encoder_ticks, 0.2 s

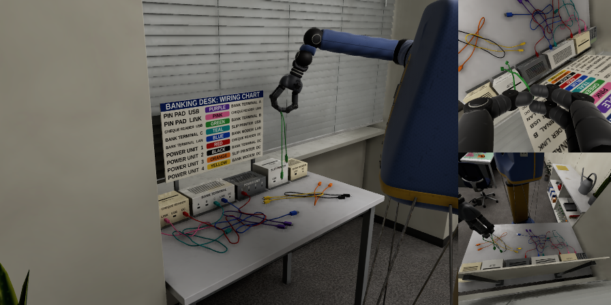R joints 93 84 -83 116 -74 3 87, 677 -530 410, 37 20 -91, 72 55 42, 0, tips 0 -14 158, 15 2 159, -15 1 159. Torso joints 859. Camera 118 1081 721, 44 -85 -29, -89 -45 -2
3101,2999,1107,3371,1206,2077,3040,0,0,-14,158,15,2,159,-15,1,159,859

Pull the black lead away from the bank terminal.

3103,3005,1111,3377,1207,2078,3041,0,0,-11,156,15,0,158,-15,-1,158,858
